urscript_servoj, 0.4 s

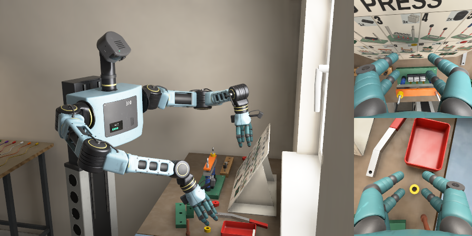R joints 78 27 -101 87 -119 46 -55, 575 -23 838, 42 31 -85, 60 -80 0, 31, tips 19 -23 131, 19 24 131, -19 24 131, -19 -24 131. L joints 66 63 -52 98 -106 102 -42, 512 362 1010, 16 6 -99, 34 -94 0, 51, tips 19 34 131, 19 -34 131, -19 -34 131, -19 33 131. Torso joints 692. Base. Camera 1299 -1157 1581, -59 77 -26, 80 60 -2
servoj([1.3555, 0.4725, -1.7609, 1.5138, -2.0819, 0.7958, -0.9512]) # right
rq_move(184) # right
set_thumb([0.019, -0.023, 0.131]) # right
set_index([0.019, 0.024, 0.131]) # right
set_middle([-0.019, 0.024, 0.131]) # right
set_ring([-0.019, -0.024, 0.131]) # right
servoj([1.1569, 1.0995, -0.9002, 1.7123, -1.8514, 1.7735, -0.7270]) # left
rq_move(139) # left
set_thumb([0.019, 0.034, 0.131]) # left
set_index([0.019, -0.034, 0.131]) # left
set_middle([-0.019, -0.034, 0.131]) # left
set_ring([-0.019, 0.033, 0.131]) # left
set_torso([0.692])
set_base([0.000, 0.000, 0.0000])

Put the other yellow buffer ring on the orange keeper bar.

servoj([1.3476, 0.4749, -1.7624, 1.5107, -2.0877, 0.7795, -0.9552]) # right
rq_move(179) # right
set_thumb([0.019, -0.025, 0.131]) # right
set_index([0.019, 0.025, 0.132]) # right
set_middle([-0.019, 0.025, 0.132]) # right
set_ring([-0.019, -0.025, 0.132]) # right
servoj([1.1568, 1.0991, -0.9002, 1.7114, -1.8513, 1.7734, -0.7273]) # left
set_thumb([0.019, 0.033, 0.131]) # left
set_middle([-0.019, -0.033, 0.130]) # left
